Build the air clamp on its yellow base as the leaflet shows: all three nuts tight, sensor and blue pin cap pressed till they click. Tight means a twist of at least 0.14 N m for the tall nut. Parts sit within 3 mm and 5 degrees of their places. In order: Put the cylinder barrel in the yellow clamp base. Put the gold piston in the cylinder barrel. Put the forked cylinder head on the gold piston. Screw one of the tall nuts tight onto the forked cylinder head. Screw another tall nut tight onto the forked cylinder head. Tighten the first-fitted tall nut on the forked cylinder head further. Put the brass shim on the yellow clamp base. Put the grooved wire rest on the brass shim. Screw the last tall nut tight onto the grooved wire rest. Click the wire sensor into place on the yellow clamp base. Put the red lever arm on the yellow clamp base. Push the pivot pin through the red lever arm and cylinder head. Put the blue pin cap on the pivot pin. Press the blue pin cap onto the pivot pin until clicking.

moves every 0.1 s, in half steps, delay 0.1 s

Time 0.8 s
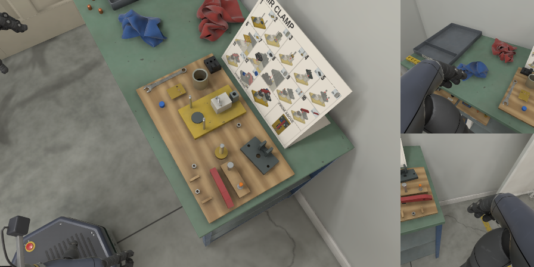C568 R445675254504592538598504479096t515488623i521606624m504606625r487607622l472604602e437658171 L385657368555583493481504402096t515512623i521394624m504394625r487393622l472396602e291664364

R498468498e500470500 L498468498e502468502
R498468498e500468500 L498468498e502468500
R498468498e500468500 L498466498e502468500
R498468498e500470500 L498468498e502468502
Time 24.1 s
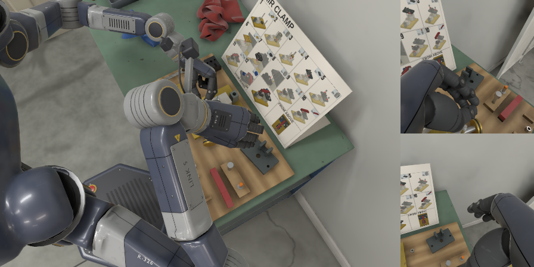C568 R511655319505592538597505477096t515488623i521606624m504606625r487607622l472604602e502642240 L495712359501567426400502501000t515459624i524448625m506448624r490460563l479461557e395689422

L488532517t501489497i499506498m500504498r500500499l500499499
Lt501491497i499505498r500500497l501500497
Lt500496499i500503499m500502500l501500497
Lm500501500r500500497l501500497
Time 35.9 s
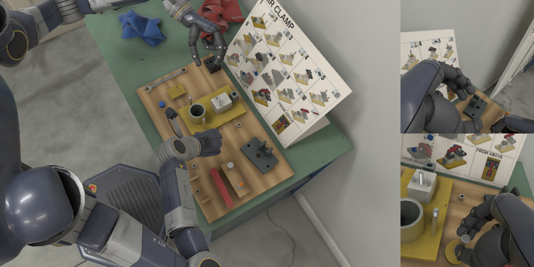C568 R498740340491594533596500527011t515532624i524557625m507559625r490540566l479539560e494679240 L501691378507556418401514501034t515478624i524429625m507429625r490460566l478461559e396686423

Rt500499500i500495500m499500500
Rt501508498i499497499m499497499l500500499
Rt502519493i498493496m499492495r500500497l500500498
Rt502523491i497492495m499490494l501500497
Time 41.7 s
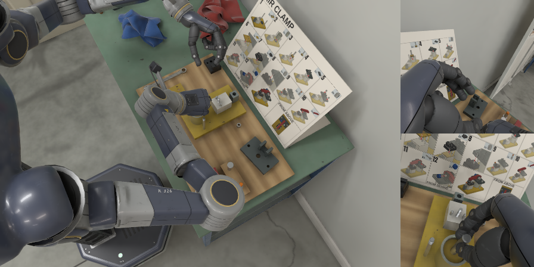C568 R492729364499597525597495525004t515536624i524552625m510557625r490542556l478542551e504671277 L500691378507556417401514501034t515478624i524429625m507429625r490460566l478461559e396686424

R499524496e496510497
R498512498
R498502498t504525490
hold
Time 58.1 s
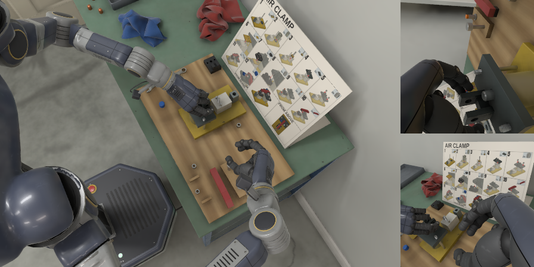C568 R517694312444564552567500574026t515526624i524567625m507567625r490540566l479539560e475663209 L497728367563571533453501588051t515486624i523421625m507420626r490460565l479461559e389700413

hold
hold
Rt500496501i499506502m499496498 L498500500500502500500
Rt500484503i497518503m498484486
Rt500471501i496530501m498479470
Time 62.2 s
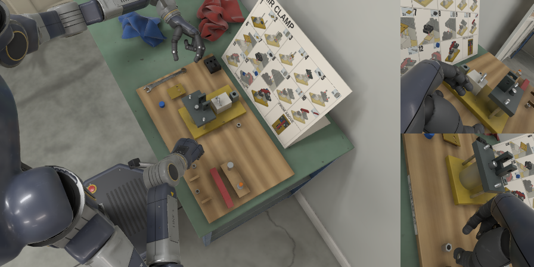C568 R486741323520598495524500597012t515527624i515565625m506544574r490540566l478539560e481679223 L483727406492546412400500509051t515486624i523421625m507420626r490460565l479461559e395694418

L498498498
hold
R498500498 L499498496
R500500498
R500500498
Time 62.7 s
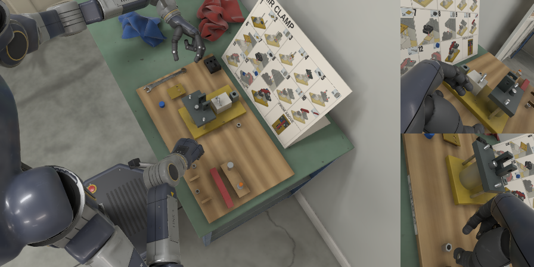C568 R486741323520598495524500597012t515527624i515565625m506544574r490540566l478539560e481679223 L483727406492547412400500509051t515486624i523421625m507420626r490460565l479461559e395693418

hold
hold
R501520496500496500500
R505540495500490498500
R509546495500488498500
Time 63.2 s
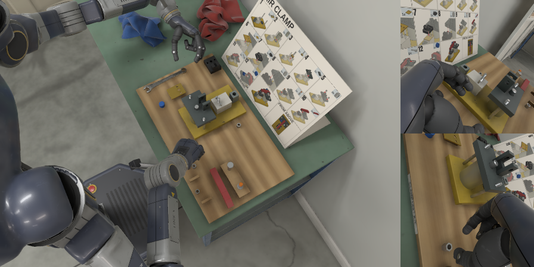C568 R486743322520598495523500597012t515527624i515565625m506544574r490540566l478539560e481679222 L483727406492547412400500509051t515486624i523421625m507420626r490460565l479461559e395693418

R509546495500490500500
R504538497
R502526498
R500512498
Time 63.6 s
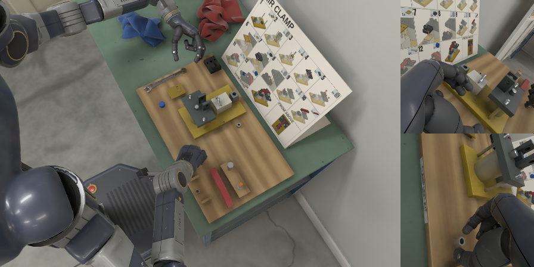C568 R488753322521598497516500599012t515527624i515565625m506544574r490540566l478539560e481680223 L483727406492547412400500509051t515486624i523421625m507420626r490460565l479461559e395693418

L498498498
hold
hold
Rt500505500i500496500
hold
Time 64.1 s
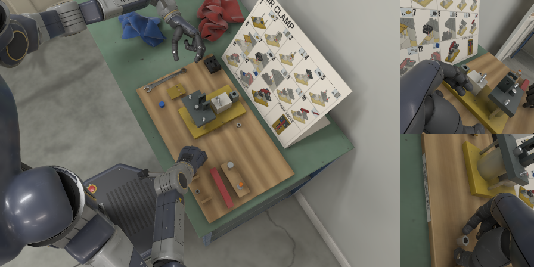C568 R488755322521598497516500599012t515527624i515565625m506544574r490540566l478539560e481680223 L483727406492547412400500509051t515486624i523421625m507420626r490460565l479461559e395693418

R498500498t500505500i500495500
Rt500504500i500495500
Rt500504500i500495500
Rt500504500i501495500
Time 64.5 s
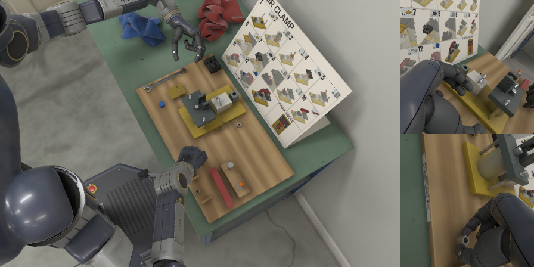C568 R488755322521598497516500599004t515533624i515561626m506543574r490540566l478539560e481680223 L483727406492547412400500509051t515486624i523421625m507420626r490460565l479461559e395693418

Rt500502499i500497499
Rt501508497i502491497m500500498r500500498l500500498
Rt502515495i503485494m500500497r500500497l501500497
Rt502517494i503484493
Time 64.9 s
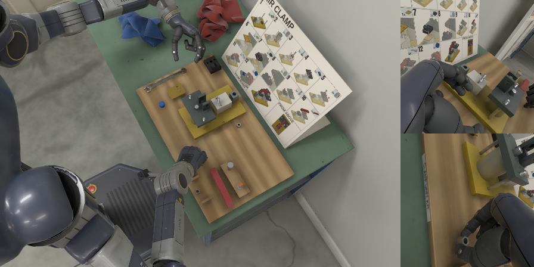C568 R488755322521598497516500599002t515534624i516558626m506544574r490540566l478539560e481680223 L483727406492547412400500509051t515486624i523421625m507420626r490460565l479461559e395693418

Ri502484493m500500497r500500497l501501497
Rt501514495i501487495m500500497r500500497
Rt501509498i501492498m500500497l501500498
Rt501507498i501494498m500500497r500500497l500500498
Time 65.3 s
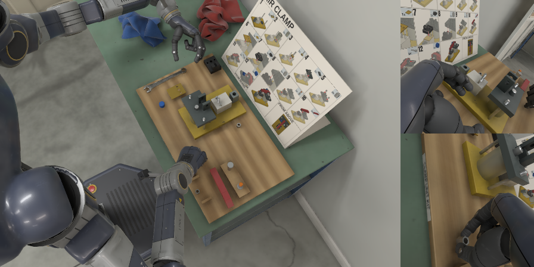C568 R488755321521598497516500599001t515535624i516557625m506544570r490540562l479540556e481680223 L483727406492547412400500509051t515486624i523421625m507420626r490460565l479461559e395693418

Ri501493498m500500497l500500498
R500490500m500500497r500500497l500500498
R500470502m500500497r500501498l500501498
R497446510500496500500
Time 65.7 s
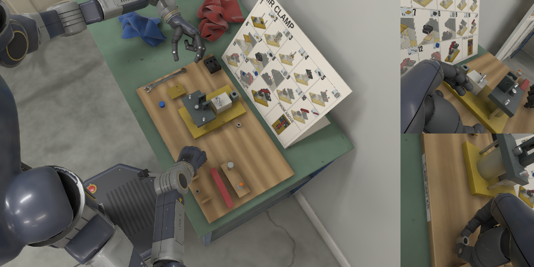C568 R488754322521598497516500599002t515535624i516558625m506544567r490540559l479540554e481680223 L483727406492547412400500509051t515486624i523421625m507420626r490460565l479461559e395693418

R497424522500490500500
R497416538500482500500m500501498r499501499l500501499
R495420554500474500500
R493432566498466500500e576404581
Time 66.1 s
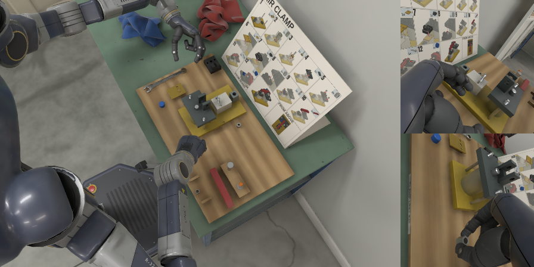C568 R488739327521598499508500600002t515535624i516558625m506544565r490541558l479541552e490669227 L483727406492547412400500509051t515486624i523421625m507420626r490460565l479461559e395693418

R492446574500460500500e566400595
R494458580500458500500
R493468582500456500500t501509497i502491497r500501499
R493478582502456500500t501511497i502489496
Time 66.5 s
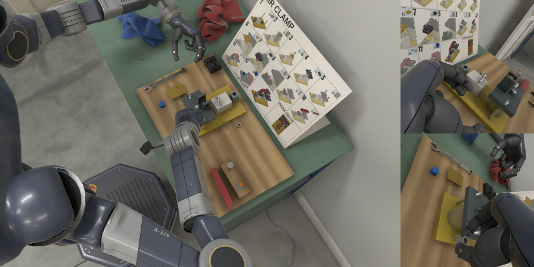C568 R487727343521598504479501598002t515535624i516558625m506545563r490542557l478542552e505648247 L484727406492547412400500509051t515486624i523421625m507420626r490460565l479461559e395694418

R495486584502458500500t501512496i502487495e511488588
R495494582502458500500t501514496i502486495r500501499e508546566
R492504578502458502500t502516494i503485494e502574559
R494514562502466502500t502517494i503484494l500500499e497568554
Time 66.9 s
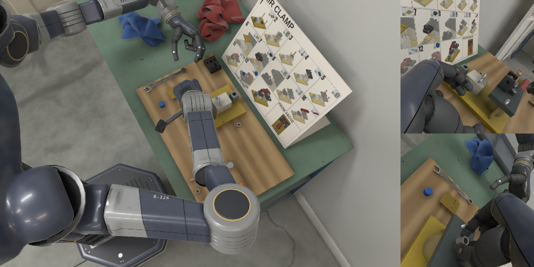C568 R487723363519598511448501586002t515535624i516558625m506545563r490543556l478542551e509643266 L483727407492547412400500509051t515486624i523421625m507420626r490460565l479461559e395693418

R495522542500478500500t502516494e495550542
R495516524500488500500e496526530
Rt501513496i501486495m500500499e498510514
R498500498t501508498i500491497
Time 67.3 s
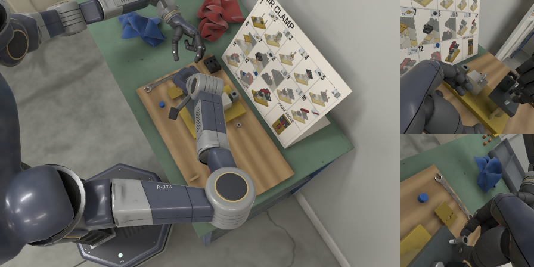C568 R486727374515598514433500574001t515536624i517558625m506545563r490543556l478542551e508653276 L483727406492546412400500509051t515486624i523421625m507420626r490460565l479461559e395693418

Rt501506499i500492498
Rt501507498i501493498m500500501l501500501
hold
R498500498r500500501
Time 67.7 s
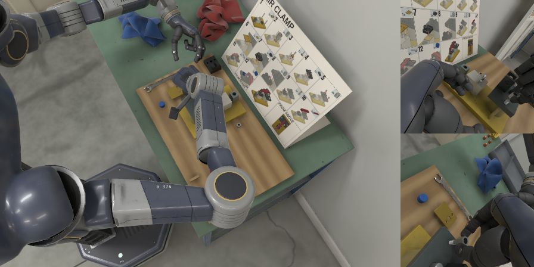C568 R486727374515598514433500574002t515534624i516558626m506545562r490543556l478542551e508654276 L483727406492547412400500509051t515486624i523421625m507420626r490460565l479461559e395693418

R498506498502500500500
R501514496
R501514496502500502500
R500510498
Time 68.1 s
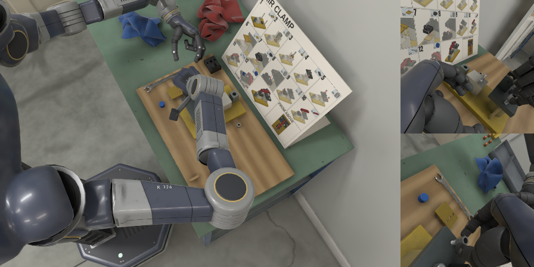C568 R486729374515598515433499574002t515535624i516558626m506545563r490543557l478542551e508655276 L483727406492547412400500509051t515486624i523421625m507420626r490460565l479461559e395693418

R498508498
R498506498
R498504498
hold
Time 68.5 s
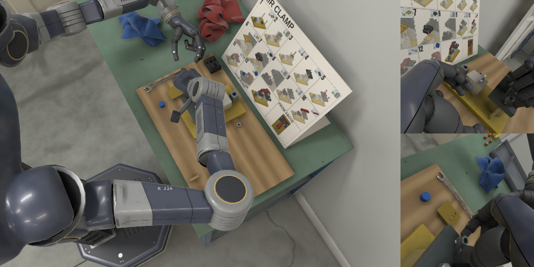C568 R486731374514598515433498574002t515535624i516559626m506545563r490543557l478542552e507658276 L483727406492547412400500509051t515486624i523421625m507420626r490460565l479461559e395693418

Rt501509498i501490497
Rt501510497i502489496r500500499
R498502498500502500500t502513496i503486495
R498502498500512498500t502515495i503485494m500500499e503474508
R498500498500524498500t502516494i503484494l500500499
